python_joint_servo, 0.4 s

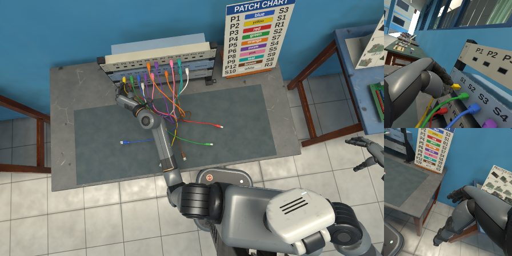R joints -52 50 53 138 97 -70 -4, 302 -422 224, -6 30 -95, 98 18 -1, 96, tips 17 -13 122, 29 106 123, 6 107 125, -18 107 121. L joints -7 12 23 98 -53 -33 131, 507 605 198, 89 28 -35, 19 -94 -27, 0, tips 14 -39 124, 24 -53 124, 6 -49 123, -13 -41 64. Torso joints 677. Base. Camera 128 239 1196, 21 3 -98, 12 -99 0
right.servo_j([-0.915, 0.874, 0.924, 2.410, 1.693, -1.220, -0.066])
right.gripper.move(0.096)
right.move_thumb(0.017, -0.013, 0.122)
right.move_index(0.029, 0.106, 0.123)
right.move_middle(0.006, 0.107, 0.125)
right.move_ring(-0.018, 0.107, 0.121)
left.servo_j([-0.129, 0.211, 0.407, 1.708, -0.918, -0.570, 2.291])
left.gripper.move(0.000)
left.move_thumb(0.014, -0.039, 0.124)
left.move_index(0.024, -0.053, 0.124)
left.move_middle(0.006, -0.049, 0.123)
left.move_ring(-0.013, -0.041, 0.064)
torso.move(0.677)
base.move(0.000, 0.000, 0.000)

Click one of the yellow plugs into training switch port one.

right.servo_j([-0.910, 0.887, 0.917, 2.409, 1.688, -1.218, -0.052])
right.move_index(0.029, 0.106, 0.124)
left.servo_j([-0.108, 0.227, 0.407, 1.678, -0.904, -0.558, 2.284])
left.move_thumb(0.018, -0.048, 0.121)
left.move_index(0.023, -0.050, 0.123)
base.move(0.001, 0.000, -0.003)
